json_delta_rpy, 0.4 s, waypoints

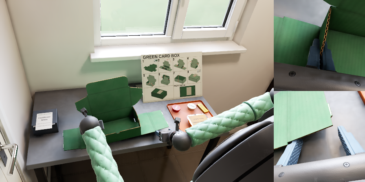R 632 -156 28, 78 -20 -59, -29 -96 -6, 69. L 815 169 32, 56 -28 -78, -27 -95 15, 2. Base. Camera 60 447 926, 64 -45 -62, -51 -85 9

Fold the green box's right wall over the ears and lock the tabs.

{"right": {"position": {"x": 4.6, "y": 18.3, "z": 28.9}, "rotation": {"roll": 14.2, "pitch": -4.1, "yaw": -0.2}}, "left": {"position": {"x": -1.2, "y": -2.4, "z": -2.7}, "rotation": {"roll": 3.7, "pitch": -1.1, "yaw": -0.1}, "grip": 0.00}, "base": {"forward": 0.1, "left": 0.0, "turn_left": 0.0}}
